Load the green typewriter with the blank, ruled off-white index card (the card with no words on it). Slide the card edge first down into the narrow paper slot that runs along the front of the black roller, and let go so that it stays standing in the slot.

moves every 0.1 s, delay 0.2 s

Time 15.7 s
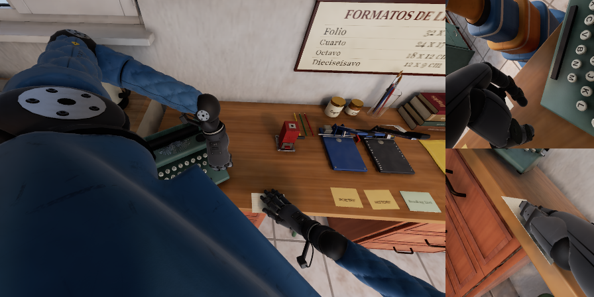C553 R551674304490598517450480584030t558603574i533644595m506655599r478644596e597583224 L499629344531585543500455589015t517475623i525432625m506456575r487460567e420545354

Rm500496504
hold
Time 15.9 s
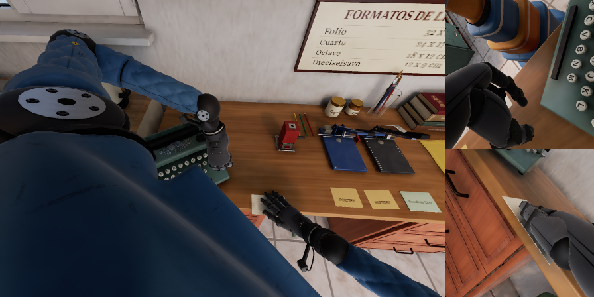C553 R551674302490598517450480584029t558603574i533643596m506655599r478644597e597583223 L499629344531585543500455589015t517475623i525432625m506456575r487460567e420545355

Ri500500499m500496505
R500501497
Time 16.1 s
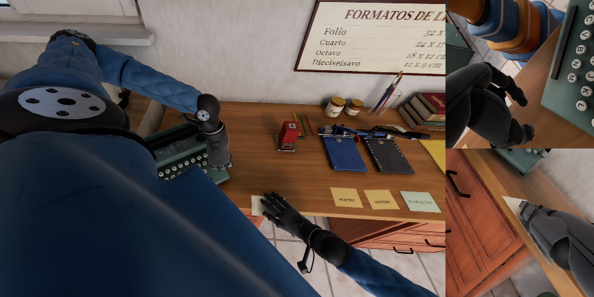C553 R550674302490598517450480585029t558603574i533643596m506654600r478644597e597583222 L499629344531585543500455589015t517475623i525432625m506456575r487460567e420545355

R501499497i500499500m500496505 L502499497
R502493499 L511501491501500500500
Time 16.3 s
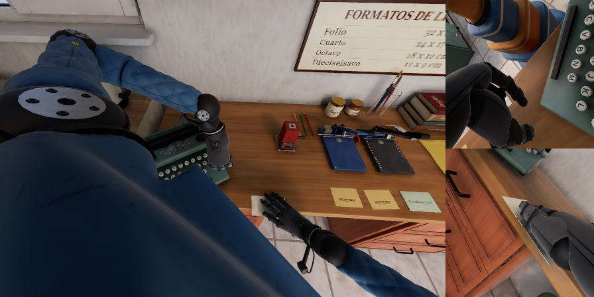C553 R550674302490598517450480584029t558603574i533643596m506654600r478644597e597583222 L499629344531585543500455589015t517475623i525432625m506456575r487460567e420545355

R505485501 L521504485
R514476503i500500501m500497503 L531507478502500499500
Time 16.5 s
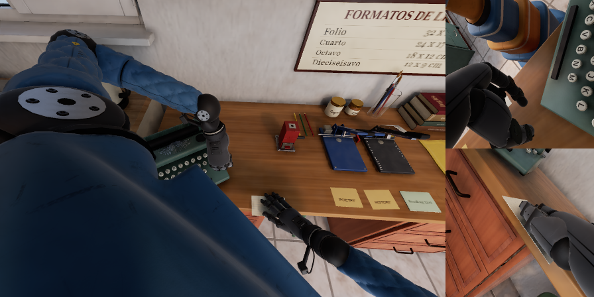C553 R551674302490598517450480584028t558603574i533643596m506654601r478644597e598582222 L500629344531585543500455589015t517475623i525432625m506456575r487460567e422546356

R525471505m500501499 L537509472503500498500
R537473506m500502497 L538510467503501497500e545524508
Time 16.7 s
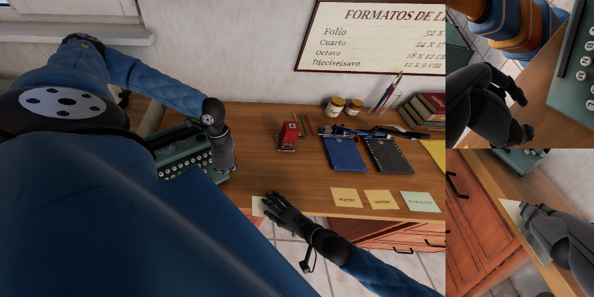C553 R552670302490598517450481585026t558603574i533642596m506650604r478644597e601578223 L506630340531584544500454589015t517475623i525432625m506456575r487460567e429551358

R544477506m500503497 L536512465503501497500
R548481507 L533513464505500497500
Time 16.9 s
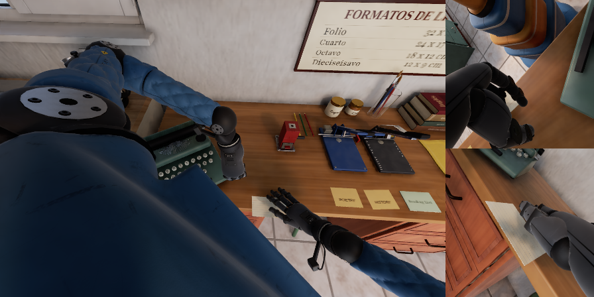C553 R561663304490598517450481585027t558603574i533643597m506651603r478644597e605570225 L516634332533582546499452587015t517475623i525432625m506456575r487460567e438556360

R550484507 L530515462506500496500
R551486507 L528517461507501494500
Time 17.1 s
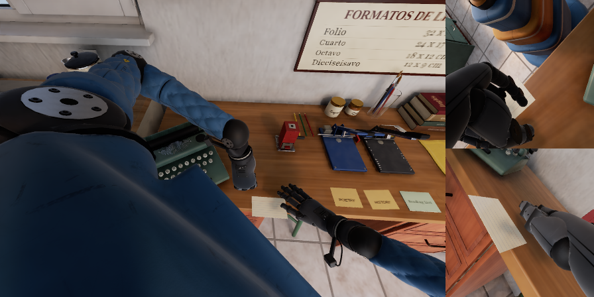C553 R569660306490598517450481585028t558603574i533642597m506653602r478644597e607561229 L522636326534581548499450586015t517475623i525432625m506456575r487460567e449563359

R551488508 L525520461508501493500
R551490508 L521523462511501491500
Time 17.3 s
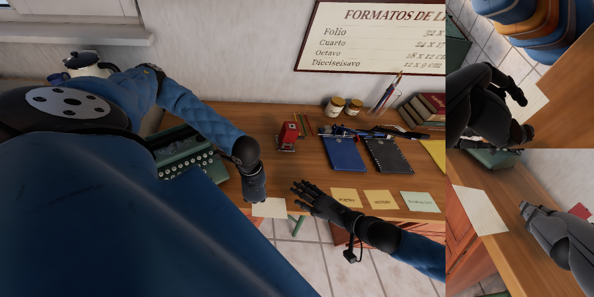C553 R580657307490598517450480585028t558603574i533642597m506653601r478644597e606555232 L529640318537577552497445584015t517475623i525432625m506456575r487460567e458571357

R550492508 L516525465513502490500
R542494506 L510524472513502490500
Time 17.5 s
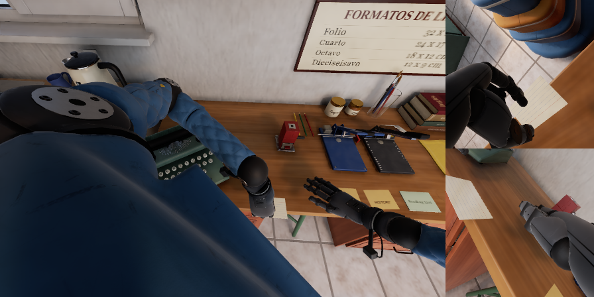C553 R592654309490598517450480584028t558603574i533642597m506653602r478644597e605553235 L534644310541571557494440580015t517475623i525432625m506456575r487460567e465580351

R531496504 L506523479514501489500
R517497502 L502521485514501489500
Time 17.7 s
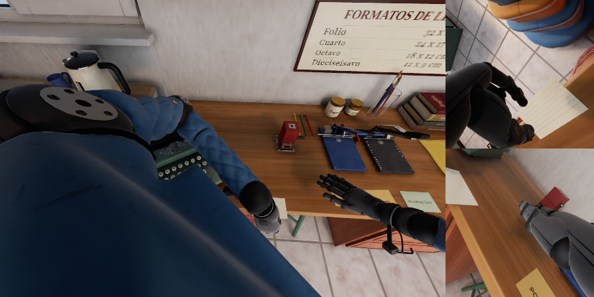C553 R603653311490598517450480584028t558603574i533642597m506653602r478644597e603556236 L538650303547562563490433574015t517475623i525432625m506456575r487460567e469587345

L499519490514502489500
L498518494514502489500
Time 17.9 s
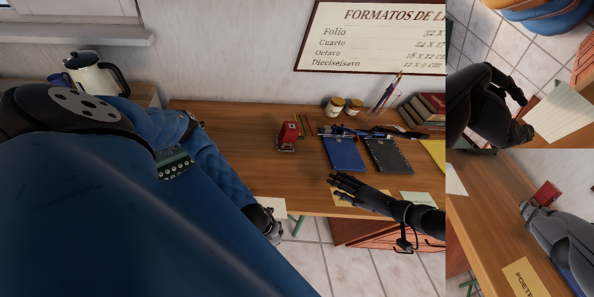C553 R609652312490598517450481584028t558603574i533642597m506653602r478644597e602559237 L539655299552551569485427566015t517475623i525432625m506456575r487460567e470593339

L498517496514502489500e501515482
L498515498514502490500e502513483
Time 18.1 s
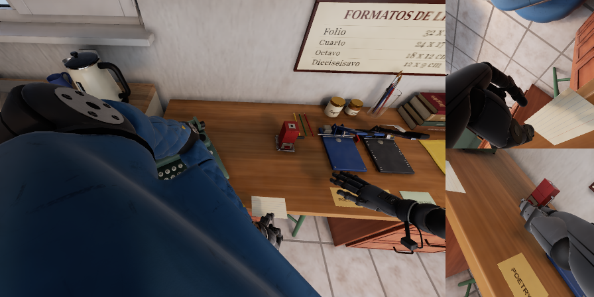C553 R609652312490598516450481584028t558603574i533642597m506653602r478644597e602559237 L540658298557539573479422558015t517475623i525432625m506456575r487460567e469597334

L498513500514501490500e500511483
L498510501512501490500e500509485
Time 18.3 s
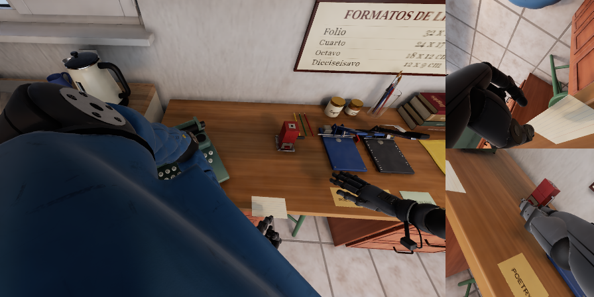C553 R609652312490598517450481585028t558603574i533642597m506653602r478644597e602559237 L540661297560526576473418550015t517475623i525432625m506456575r487460567e470600331

L498507501510501492500
L498505501508501495500
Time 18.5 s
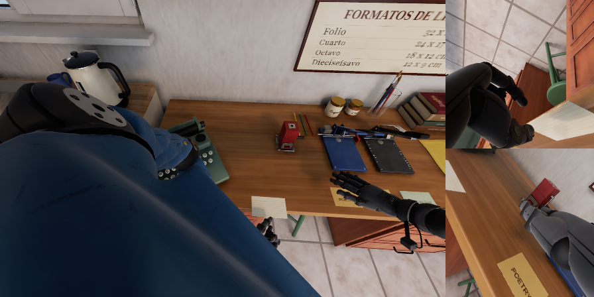C553 R609652313490598517450481585028t558603574i533642597m506653602r478644597e602559237 L539664298562514577467415542015t517475623i525432625m506456575r487460567e469603327

L500503501506501496500
hold
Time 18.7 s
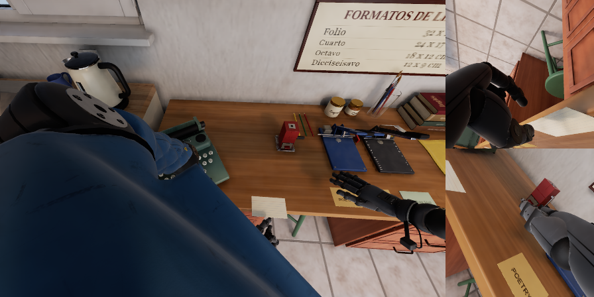C553 R609652313490598517450481585028t558603574i533642597m506653602r478644597e602559237 L539665298563505578462415536015t517475623i525432625m506456575r487460567e470604325

hold
hold
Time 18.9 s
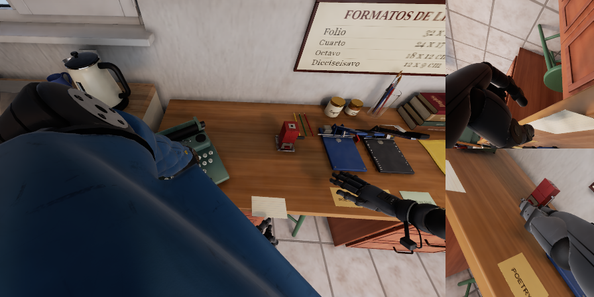C553 R609653313490598517450481585028t558603574i533642597m506653602r478644597e602559237 L539666298564500577460414533015t517475623i525432625m506456575r487460567e470604324

hold
L499499500
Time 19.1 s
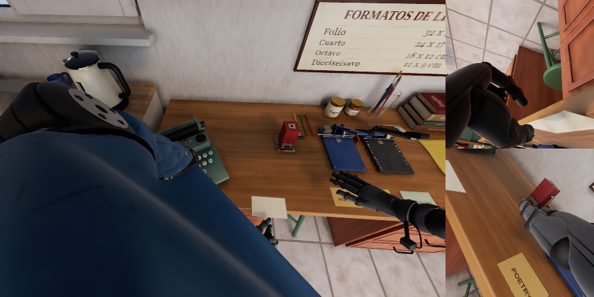C553 R609652313490598517450481585028t558603574i533642597m506653602r478644597e602559237 L539666298564500577460414533015t517475623i525432625m506456575r487460567e470604324

L499500501
L499500501
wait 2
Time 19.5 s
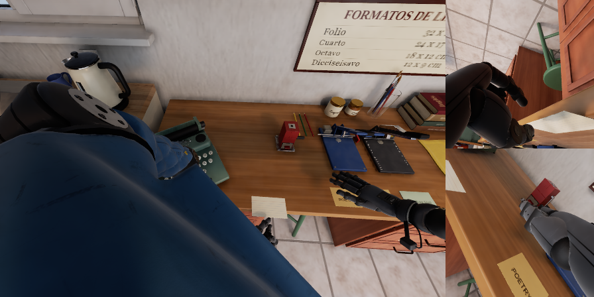C553 R609652313490598517450481585028t558603574i533642597m506653602r478644597e602559237 L539666299563500577460414533015t517475623i525432625m506456575r487460567e469604324

L500499507t500499500i500501500
L501499513t500497500i500503500m500500499r500500499
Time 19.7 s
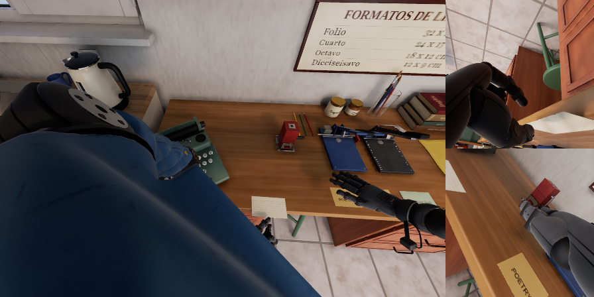C553 R609652313490598517450481585028t558603574i533642597m506653602r478644597e602559237 L539666299563500577460414533015t517475623i525432625m506456575r487460567e469604324

R498498500 L501499514t500499500i500501500m500499500r500500501
L501498511t500496500i500504500m500500501r500500501
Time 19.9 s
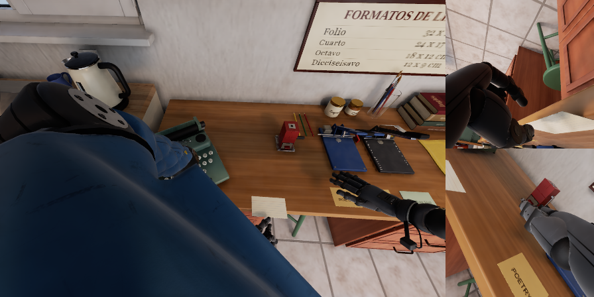C553 R609652313490598517450481585028t558603574i533642597m506653602r478644597e602559237 L540666302563500577460414533014t517474623i525433625m506456575r487460567e469603326

R499498499 L500498508i500504500m500500501r500500501
L499499505
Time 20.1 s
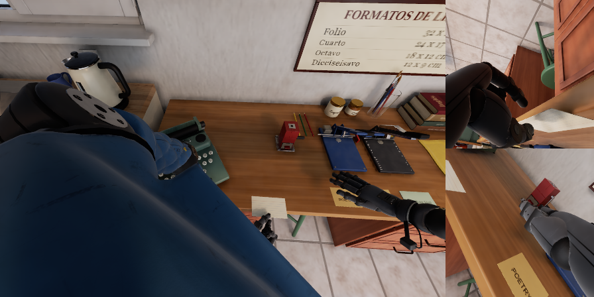C553 R609652313490598517450481585028t558603574i533642597m506653602r478644597e602559237 L540666304563500577460414533012t517473623i525433625m506456575r487460567e468602328

Lt500497500i500504500r500500499
L500499500t500497500
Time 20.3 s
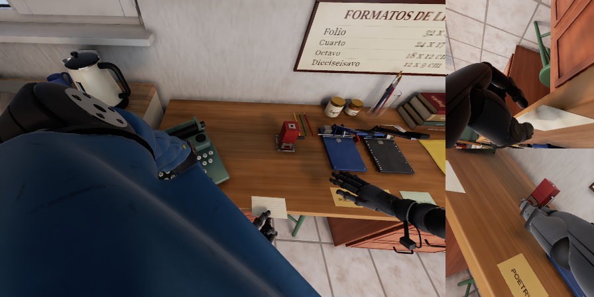C553 R609652313490598517450481585028t558603574i533642597m506653602r478644597e602559237 L540666306563500577460414533008t517471623i525436625m506456575r487460567e468602329

Li500504500
Lt500497500i500504500
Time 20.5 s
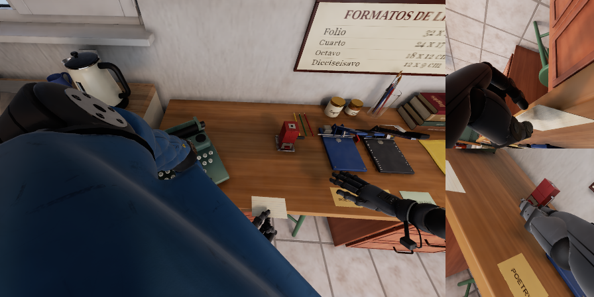C553 R609652313490598517450481585028t558603574i533642597m506653602r478644597e602559237 L540666306564500577460414533006t517470623i525438625m506456575r487460567e468602329

Lt500497500i500504500
Lt500497500i500505500
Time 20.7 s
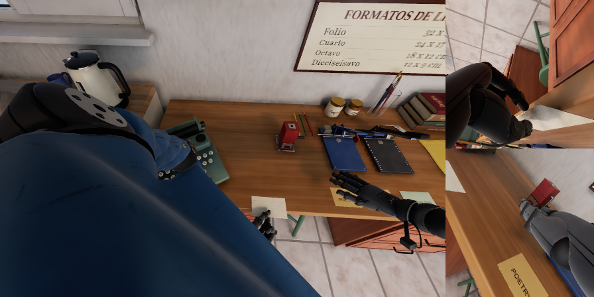C553 R609652313490598517450481585028t558603574i533642597m506653602r478644597e602559237 L540666306564500577460414533003t517468623i525441625m506456575r487460567e468602329

Lt500497500i500505500
Lt500497500i500505500
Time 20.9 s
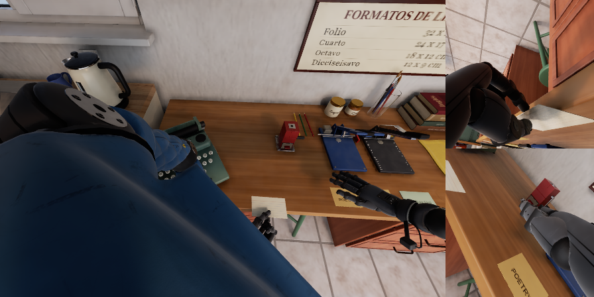C553 R609652313490598517450481585028t558603574i533642597m506653602r478644597e602559237 L540666306563500577460414533000t517466623i524443625m506456575r487460567e468602329

Lt500497500i500505500
Lt500497501
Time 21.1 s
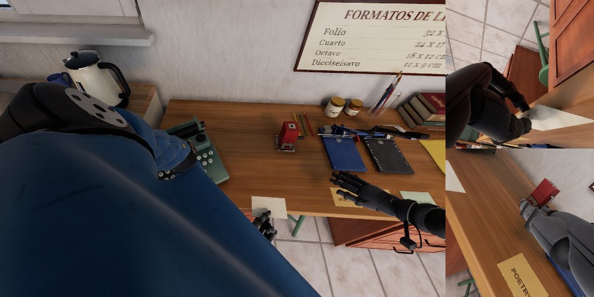C553 R609652313490598517450481585028t558603574i533642597m506653602r478644597e602559237 L540666306563500577460414533000t517465623i524446625m506456575r487460567e468602329

Lt500497500
L499495499t500496500
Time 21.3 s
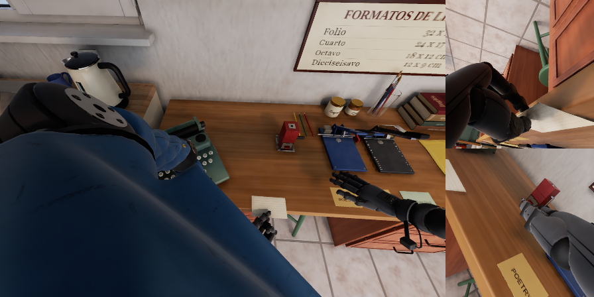C553 R609652313490598517450481585028t558603574i533642597m506653602r478644597e602559237 L540666306563500577460414533000t517463624i524448625m506456575r487460567e468602329

L499491498t500497499i500505499m500500499
L499487498t500494498i499509497m500500498r500500498
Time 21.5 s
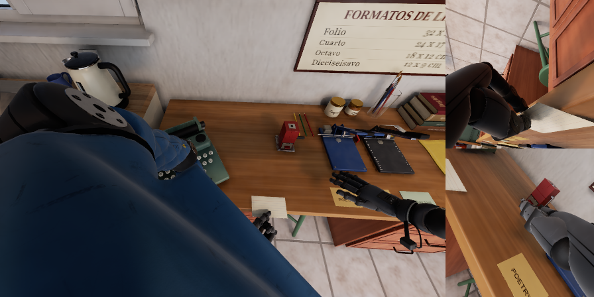C553 R609652313490598517450481585028t558603574i533642597m506653602r478644597e602559237 L540666306564500577460414533000t517462624i524449625m506456575r487460567e468602329

L500484499t501491496i499512495m500500497r500500497
L500483500t501490496m500500497
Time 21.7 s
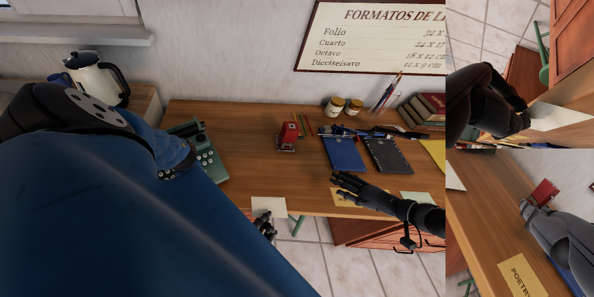C553 R609652313490598517450481585028t558603574i533642597m506653602r478644597e602559237 L540664305564501577461414533000t517461624i524449625m506456575r487460566e468601330

L500484500t502490497m500500497r500500497
L499490499m500500497r500500497
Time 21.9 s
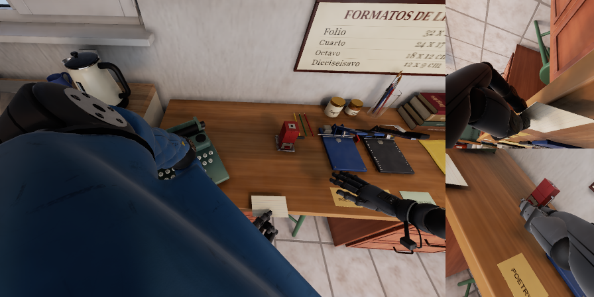C553 R609652313490598517450481585028t558603574i533642597m506653602r478644597e602559237 L540660305564501577461414533000t516461623i524451624m506456573r487460564e467600331

L499496499m500500497
Lm500500497r500500497
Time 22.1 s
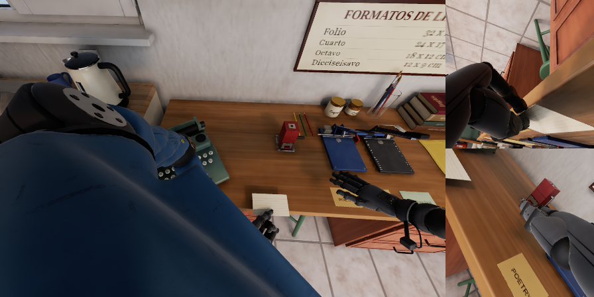C553 R609652313490598517450481585028t558603574i533642597m506653602r478644597e602559237 L540657305564501577461414533000t516461623i524451624m506456571r487460563e467600332

hold
Lm500500497r500499497
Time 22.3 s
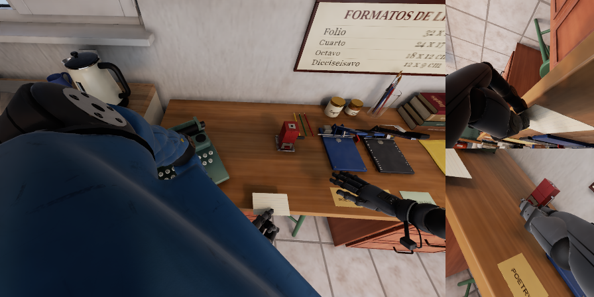C553 R609652313490598517450481585028t558603574i533642597m506653602r478644597e602559237 L540657305564500577460414533000t516461623i524451624m506456569r487460561e467600332

hold
hold
Lt503490497i499510496m500500497r500499498
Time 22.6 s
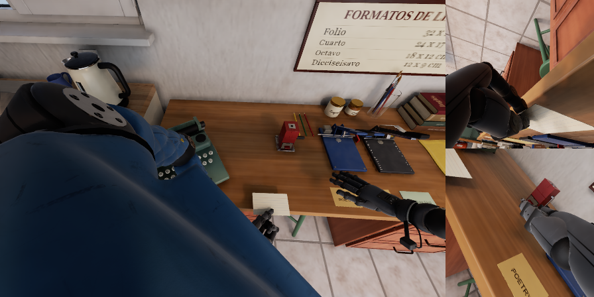C553 R609652313490598517450481585028t558603574i533642597m506653602r478644597e602559237 L540657305564500577460414533000t516461623i524451624m506456566r487459558e467600332

hold
hold
hold
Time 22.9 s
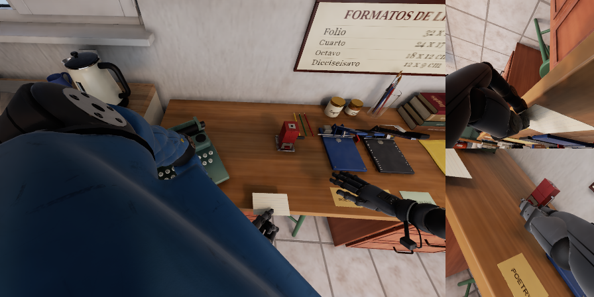C553 R609652313490598517450481585028t558603574i533642597m506653602r478644597e602559237 L540657305563500577460414533000t516460623i524451625m506456565r487458557e467600332

L504490508497499499500e502492511
L509480520493498498500e499483522
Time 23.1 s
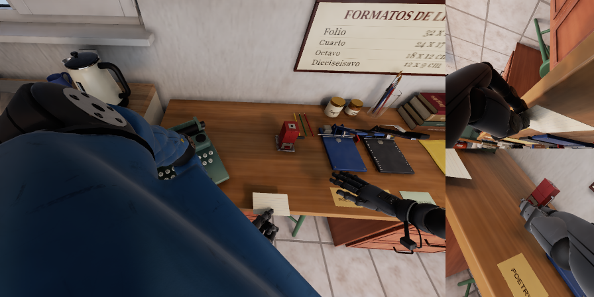C553 R609652313490598517450481585028t558603574i533642597m506653602r478644597e602559237 L540657305564500577460414533000t516461623i524451624m506456564r487458556e467600332

L510471531489497497500e492475530
L508467537486496496500e484468534
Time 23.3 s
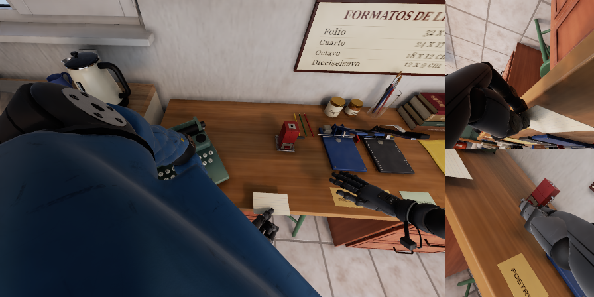C552 R609652313490598517450481585028t558603574i533642597m506653602r478644597e602558237 L541654308563502578459416535000t516461623i524451624m506456564r487458556e467596337

L502464540484496496500
L495464540484496496500
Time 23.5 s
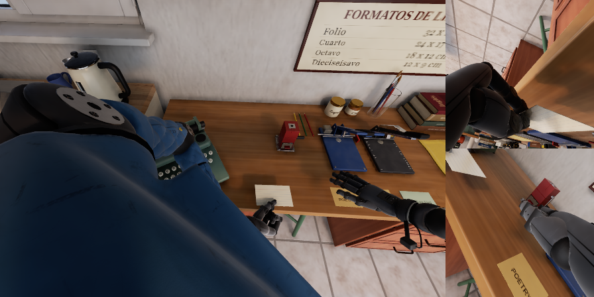C553 R609652313490598517450481585028t558603574i533642597m506653602r478644597e602558237 L543648316561508579456420542000t516461623i524451624m506456564r487458556e463589344

L487465539484496496500
L481465538484496496500
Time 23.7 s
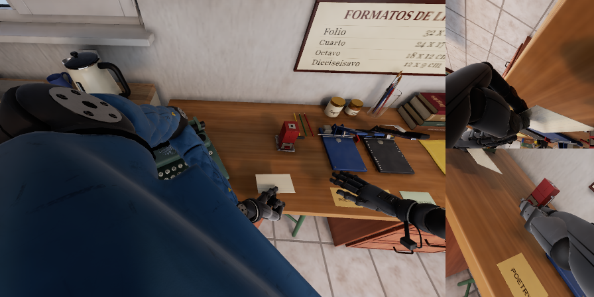C553 R609652313490598517450481585028t558603574i533642597m506653602r478644597e602559237 L543641325559517579453428550000t516461623i524451624m506456564r487458556e456581351

L475467536484496496500
L471470534484496495500
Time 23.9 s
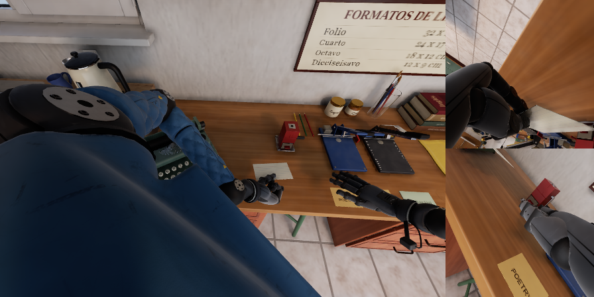C553 R609652312490598517450481585028t558603574i533642597m506653602r478644597e602559237 L540634333557525578449436557000t516461623i524451624m506456564r487458556e446571355

L466472532485496495500
L463474530485496496500
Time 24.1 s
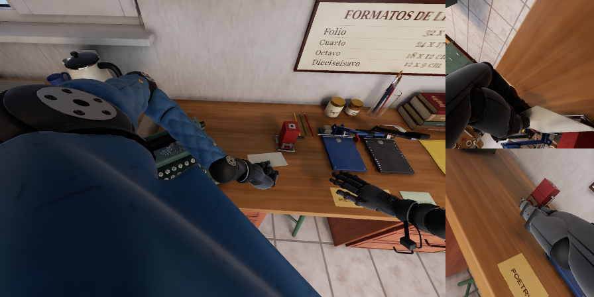C553 R609652312490598517450481585028t558603574i533642597m506653602r478644597e602559237 L534627341555533576445445563000t516461623i524451624m506456564r487458556e434561357

L460476528485496497500
L458478526485496497500
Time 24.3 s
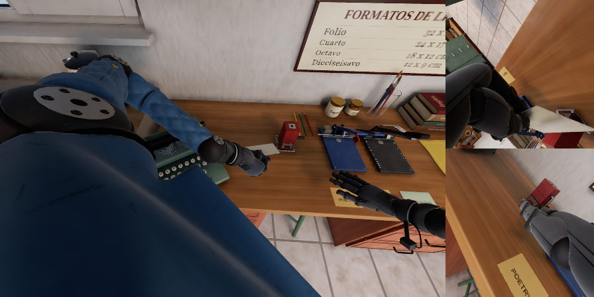C553 R609652312490598517450481585028t558603574i533642597m506653602r478644597e602559237 L526622348554540574442455568000t516461623i524451624m506456564r487458556e422551355

L456481524485496496500
L455483522485496496500
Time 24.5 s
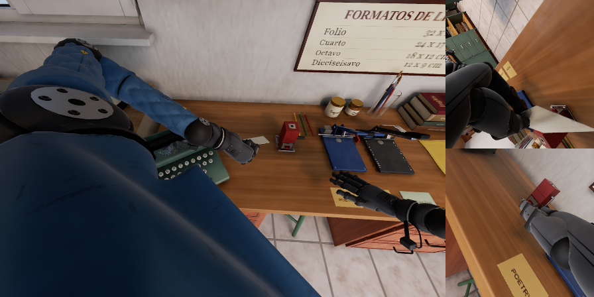C553 R609652312490598517450481585028t558603574i533642597m506653602r478644597e602559237 L517617354553548570439464571000t516461623i524451624m506456564r487458556e411542350

L457484520487497496500
L460485518488497496500
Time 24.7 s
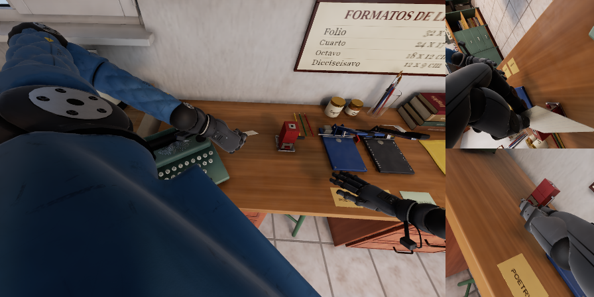C553 R609652313490598517450481585028t558603574i533642597m506653602r478644597e602559237 L507614360553554566436475572000t516461623i524451624m506456564r487458556e403534343

L458488517487497497500e492466486
L454489517486497497500t504490497m500499500r500499500e496468488
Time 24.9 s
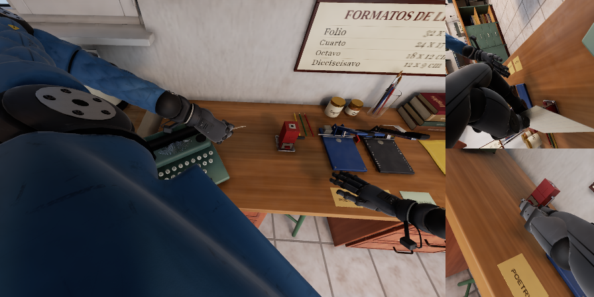C553 R609652313490598517450481585028t558603574i533642597m506653602r478644597e602559237 L498610364553559562433484573000t516461623i524451624m506456564r487458556e399526339

L452490517485496496500
L450491517484496496500
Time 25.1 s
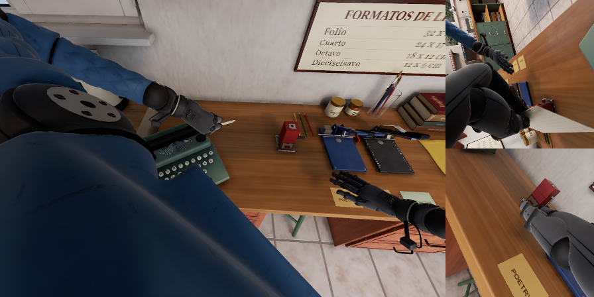C553 R609652313490598517450481585028t558603574i533642597m506653602r478644597e602559237 L488608368553564556431493572000t516461623i524451624m506456564r487458556e398519336

L450494516483496496500
L451496514483496496500
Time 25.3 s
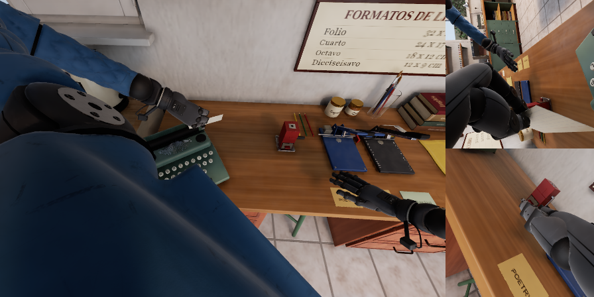C553 R609652313490598517450481585028t558603574i533642597m506653602r478644597e602559237 L475606373553570548428507569000t517461623i524451624m506455564r486457556e397515334

L454499512483496496500
L458502510483496496500
